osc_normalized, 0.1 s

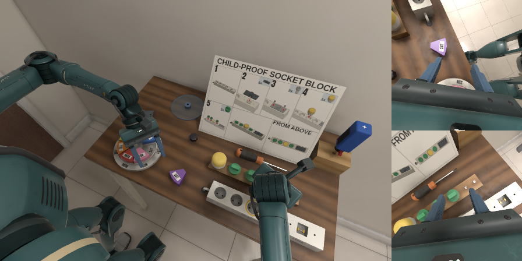R 518 -423 124, 58 -11 -81, -18 -98 1, 54. L 354 -62 107, -23 -53 -82, -92 40 0, 66. Base. Camera 202 -364 692, 45 35 -82, 60 -80 -1

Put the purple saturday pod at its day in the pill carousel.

[0.000, 0.000, 0.000, 0.000, 0.000, 0.000, 0.02, 0.044, -0.095, -0.041, -0.002, 0.002, 0.048, -0.21, 0.000, 0.000, 0.000]
